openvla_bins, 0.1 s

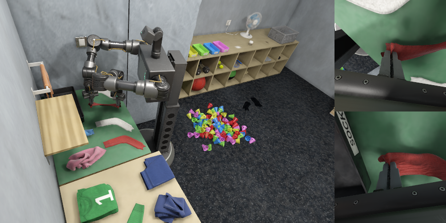R -608 -71 1698, -15 71 69, 83 -29 48, 3. L -401 -60 1731, -15 71 69, -92 -36 17, 3. Base. Camera 2058, 15 -71 -69

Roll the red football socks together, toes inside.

128 128 128 128 128 128 0 128 128 128 128 128 128 0 128 128 137
